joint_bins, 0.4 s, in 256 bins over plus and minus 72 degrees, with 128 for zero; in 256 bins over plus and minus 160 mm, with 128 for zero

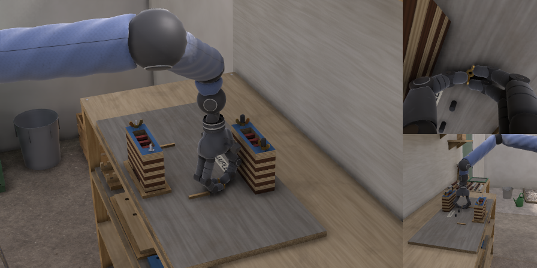R joints 104 35 -126 100 -61 2 -48, 787 -249 21, 6 -4 -100, -93 -36 -4, 4, tips 0 -15 158, 15 15 160, -15 7 158. Torso joints 737. Base. Camera 200 -1721 1025, 30 83 -47, 93 -36 -3

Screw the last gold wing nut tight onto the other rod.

131 129 129 130 126 130 127 0 128 128 128 128 128 128 128 128 128 128 128 128 128
